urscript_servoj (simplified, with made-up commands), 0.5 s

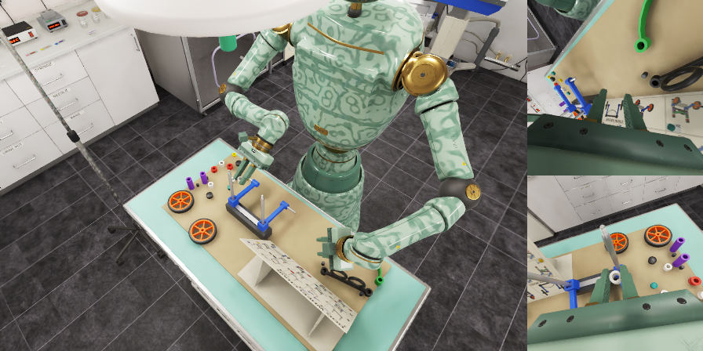R joints 50 22 -72 116 41 -121 -63, 496 -68 165, 73 -7 -68, -9 -100 0, 19. L joints 45 50 -45 85 120 -93 6, 480 259 101, -7 -56 -82, 63 62 -47, 30. Torso joints 299. Base. Camera 878 424 958, -44 -44 -78, -69 73 -2
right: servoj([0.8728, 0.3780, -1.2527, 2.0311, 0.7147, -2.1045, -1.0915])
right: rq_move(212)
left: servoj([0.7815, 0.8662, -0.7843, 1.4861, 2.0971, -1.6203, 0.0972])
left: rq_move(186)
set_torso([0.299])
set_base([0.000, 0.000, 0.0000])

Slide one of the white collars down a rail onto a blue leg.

right: servoj([0.9923, 0.0520, -1.1318, 1.8851, 0.9203, -2.3728, -1.1001])
right: rq_move(255)
left: servoj([0.8944, 0.9057, -0.8672, 1.5441, 1.9842, -1.8217, 0.0490])
set_base([0.000, 0.000, 0.0001])
